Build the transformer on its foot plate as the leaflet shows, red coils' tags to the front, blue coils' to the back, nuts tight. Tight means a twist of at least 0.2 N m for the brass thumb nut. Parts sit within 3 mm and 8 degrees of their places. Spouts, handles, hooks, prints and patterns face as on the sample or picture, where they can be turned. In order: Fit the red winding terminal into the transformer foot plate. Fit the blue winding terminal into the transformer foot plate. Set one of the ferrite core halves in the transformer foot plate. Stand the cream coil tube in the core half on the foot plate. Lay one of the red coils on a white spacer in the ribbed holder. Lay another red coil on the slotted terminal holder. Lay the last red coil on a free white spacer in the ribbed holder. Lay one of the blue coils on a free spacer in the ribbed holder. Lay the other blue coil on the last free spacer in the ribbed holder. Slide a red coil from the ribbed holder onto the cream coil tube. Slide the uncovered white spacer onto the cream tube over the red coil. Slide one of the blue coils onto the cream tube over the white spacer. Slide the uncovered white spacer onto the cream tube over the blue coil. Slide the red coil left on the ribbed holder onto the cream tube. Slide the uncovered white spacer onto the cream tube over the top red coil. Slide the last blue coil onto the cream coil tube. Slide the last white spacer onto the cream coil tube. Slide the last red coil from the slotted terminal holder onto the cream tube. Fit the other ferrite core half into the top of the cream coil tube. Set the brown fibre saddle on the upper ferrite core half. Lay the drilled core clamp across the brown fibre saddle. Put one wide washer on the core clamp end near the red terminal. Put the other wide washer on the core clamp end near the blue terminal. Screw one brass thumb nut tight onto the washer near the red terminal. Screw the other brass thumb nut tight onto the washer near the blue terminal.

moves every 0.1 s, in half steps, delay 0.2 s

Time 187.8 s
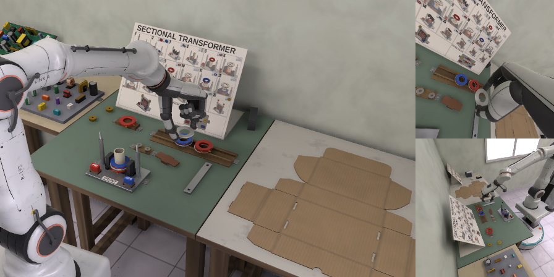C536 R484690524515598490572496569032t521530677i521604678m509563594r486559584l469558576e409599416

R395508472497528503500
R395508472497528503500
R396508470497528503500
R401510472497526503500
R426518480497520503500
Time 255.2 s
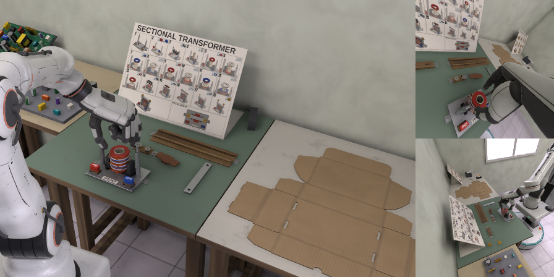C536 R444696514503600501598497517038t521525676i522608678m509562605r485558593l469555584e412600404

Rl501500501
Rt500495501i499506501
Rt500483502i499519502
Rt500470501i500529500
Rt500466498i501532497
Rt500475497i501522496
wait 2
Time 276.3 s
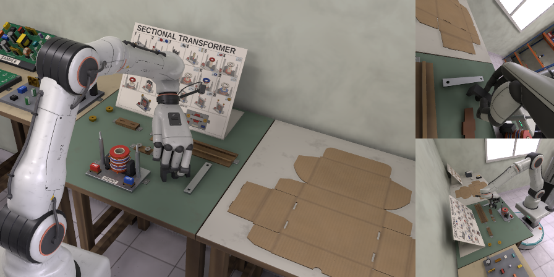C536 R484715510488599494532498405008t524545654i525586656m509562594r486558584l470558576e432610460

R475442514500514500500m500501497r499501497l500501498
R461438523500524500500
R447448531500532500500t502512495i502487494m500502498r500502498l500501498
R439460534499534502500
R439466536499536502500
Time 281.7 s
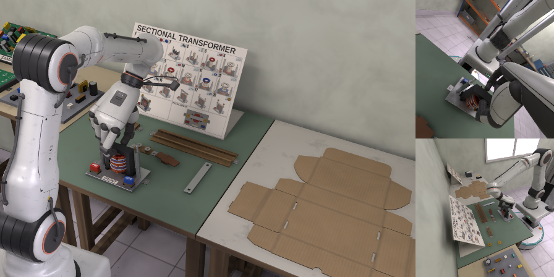C536 R443703513488599505456499410017t524539654i524592657m509562595r486558584l469558575e424605452

R501470498m500501506r500500503l500500504
R501464498r500500503l500501504
R501464498m500500502r500500503
R500474500r500500503l501500502
R500486500r500500503
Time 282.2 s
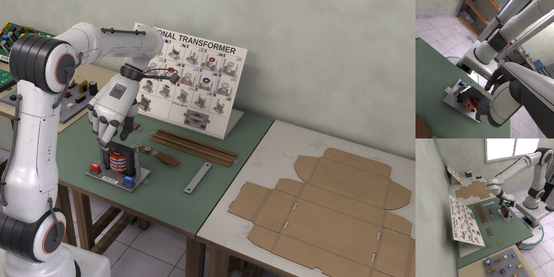C536 R443695513488599505456499410016t524540654i524593657m509562604r486557591l469556583e423604450

R501490498
hold
hold
hold
R504482501
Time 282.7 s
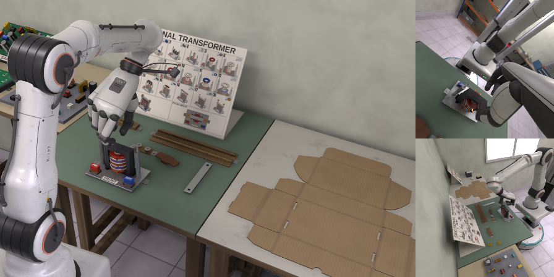C536 R443693513488599505456499410016t524540654i524593657m509562605r486557594l470556584e423604450

R513468505501502498500t499497500i499503499
R542478519503508493500
R571498532502514490500i500503500
R585508540502516488500
R589510541503516486500t500499500
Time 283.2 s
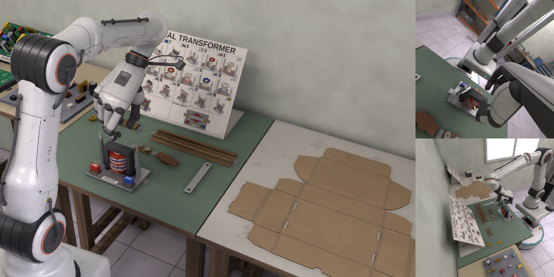C536 R452689517492600506451502413020t524537654i524596656m509562605r486557594l470556584e426605453

R589518541504518484500
R582534536503516486500
R563560527502512488500
R540582518504508491500
R521588508
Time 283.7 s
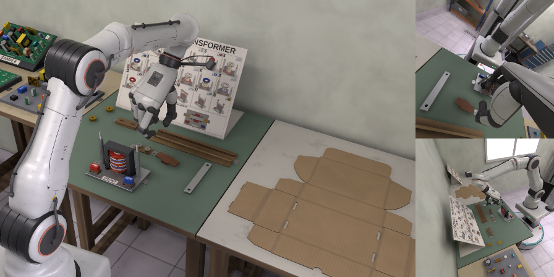C536 R475697527504600507439508421022t524536654i524597656m509562605r486557594l470556584e437614465

R506578502503500497500
R499558497
R497536497
R499520497
R500510500
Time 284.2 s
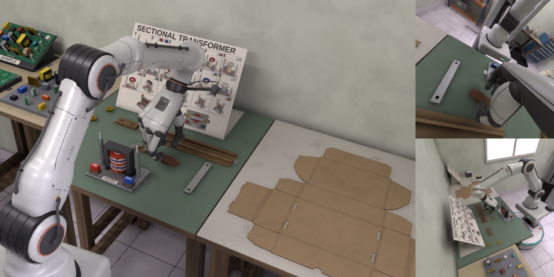C536 R478716529507599508438510422022t524536654i524597656m509562605r486557594l470556584e440617469

R501504498
R499500497
hold
hold
hold
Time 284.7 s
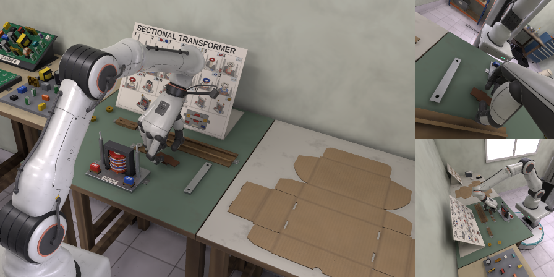C536 R478718529507599508438511422022t524536654i524597656m509562605r486557594l470556584e440617469

R500510500
R500522500500502500500
R498522499
R499514497
R499506497
hold
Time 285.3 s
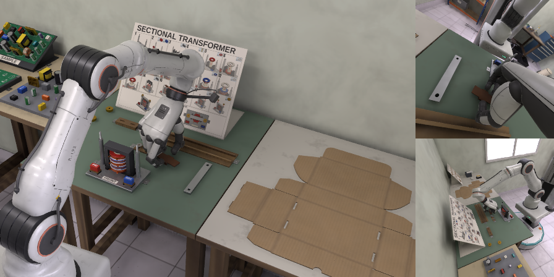C536 R478722529507599508438510422022t524536654i524597656m509562605r486557594l470556584e440619470

hold
Rt501506500i500495500
hold
Ri500495500
Ri500495500
Rt499498499i500498499
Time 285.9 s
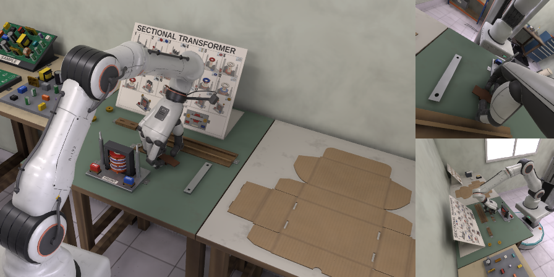C536 R478723529507599508438511422015t524541654i524593656m509562605r486557594l470556584e440619470

Rt500500499i501497498m500500497r500500497l500500498
Rt500501499m500500496r500500496l500500496
Rt501504499i501497499m500500495r500500496
Ri500497500m500500496r500501496l501501497
Rm500500496l501501498
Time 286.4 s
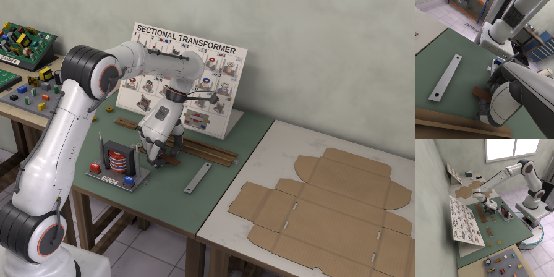C536 R478723529507599508438511422015t524540654i525590655m509562602r486557590l470556581e440619470

R501490498t501505499i500496499r500501497l500501498
R501476498t501506499i501495499m500501497r499501497l500500498
R500454500t501507498i501494498m500501497r499501497l500500498
R498432499
R493414495500498500500t501508497i501493497m500500497r500501497l500501498
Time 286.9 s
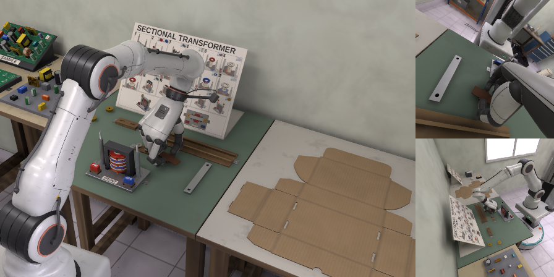C536 R478719529507599508438511422014t525541655i525590656m509562596r486559586l469557578e440617469

R482404491500496500500
R462412481499494502500t500509497i501491497m500501497r500501497l501501497
R439430470497490501500
R421450461498484499500t501510496m500501497r500501497l500501498
R409468454498482499500
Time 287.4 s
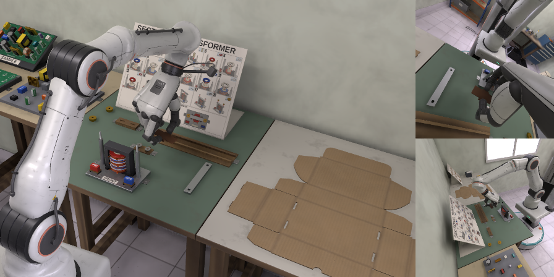C536 R472697526506599510441511420015t525541655i525590657m509563592r486560582l469558575e432610460

R407482453497482501500
R410490454497482501500
R427504461497486501500
R457526477
R483534489497498503500
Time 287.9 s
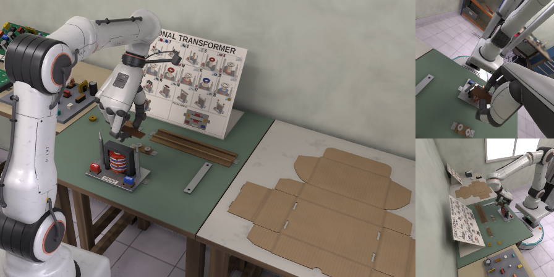C536 R448690515506599511455512411015t525541655i525590657m509564590r486560580l469559573e420602444

R495528496
R499514497
hold
R499500497
hold
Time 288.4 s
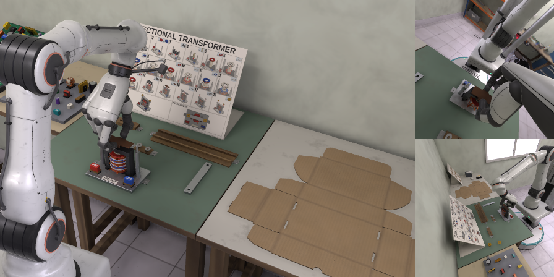C536 R444697513505599509457511410015t525541655i525590657m509564590r486560580l469559573e419602445

hold
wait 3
R498500493512500492500
R495502490524500483500
R494502489527500485500
R497502492523500492500
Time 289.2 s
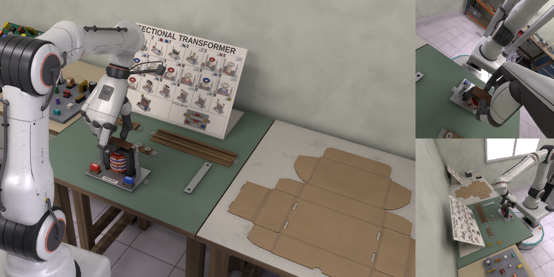C536 R444697513511598518458521412015t525541655i525590657m509564590r486560580l469559573e417600438

R498504495512500496500
R499504497
R501504498
R503504499
R502502501
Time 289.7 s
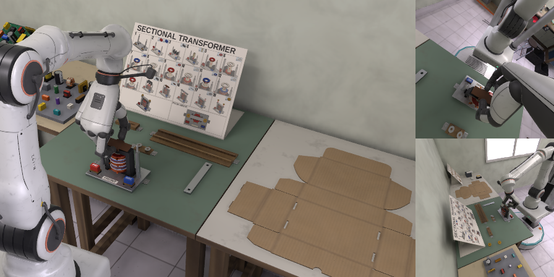C536 R443698512516595528459532414015t525541655i525590657m509564590r486560580l469559573e414599430

R503500503
R503498503497500501500
R501500503492500503500
R501502503487500506500
R503502503482500508500
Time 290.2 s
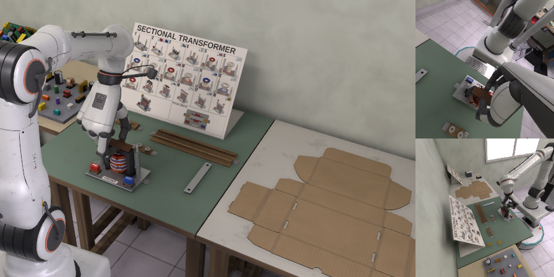C536 R444699513514596525459529414015t525541655i525590657m509564590r486560580l469559573e415599433

R503502503482500508500
R500504500487500506500
R501504498
R501502498
R501502498500500500500
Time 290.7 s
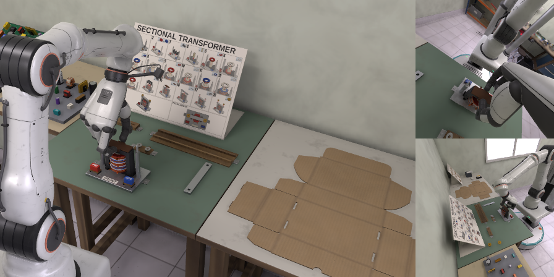C536 R444700513509599513458515411015t525541655i525590657m509564590r486560580l469559573e418601443

hold
hold
Rt500508497i501493497m500500499r500501499l500500499
Rt500503499i500498499m500500499l500500499
Rt500499500i500501500m500500501r500499500l500500501
Rt500498500m500500501r500499501l500500501
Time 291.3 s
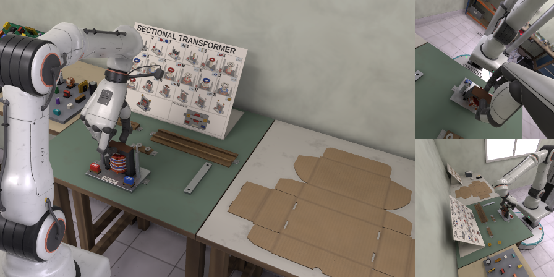C536 R444700513509599513458515411015t525541655i525590657m509564589r486561579l468559572e418601443

Rt500497500i500502500
Rt500497500i500503500
Rt499497500i499505500m500499503r500499502l501499502
Rt499499500m500499508l502498504
Rm500498510r500498508l502496505
Rm500499510r500499506l501498506
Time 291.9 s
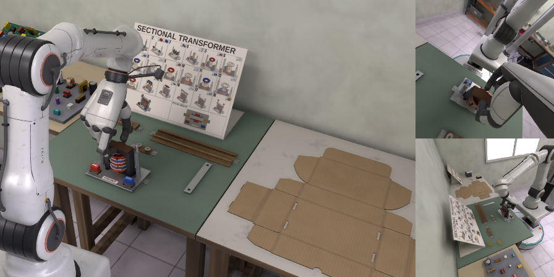C536 R444700513509599513458515411021t524537655i524595657m509563592r486559581l468559574e418601443

R499496497m500499507l500500505
R499488497r500500503l500501504
R501478498m500500502r500500503l501500502
R501476498l501500502
R501480498r500500503l501499502
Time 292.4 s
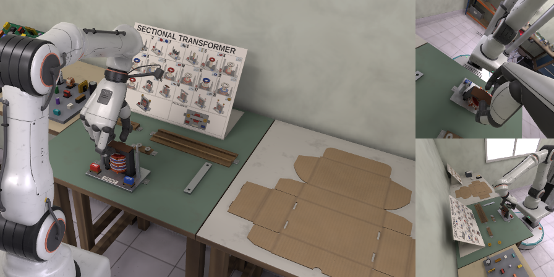C536 R444699513509599513458515411021t524537655i524596657m509561604r486558589l469556582e418601442

R500486500r500500503
R500492500m500500501
R501496498r500499502
hold
hold
